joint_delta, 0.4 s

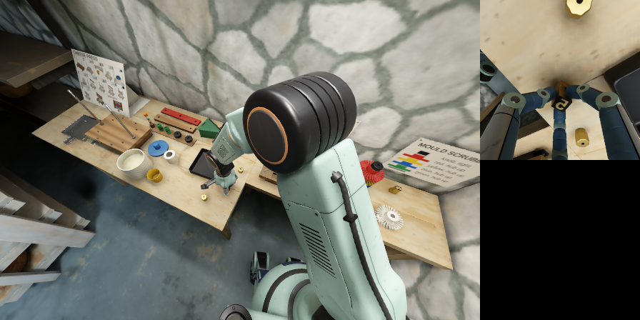R joints -44 37 109 -11 28 40, 319 330 35, 0 0 -100, 97 24 0, 19, tips 0 -14 146, 16 9 147, -18 10 146. Torso joints 281. Base. Camera 41 222 717, 53 9 -84, 16 -99 0

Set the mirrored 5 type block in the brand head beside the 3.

R563442506514538643482t500509495i486493493m514492493
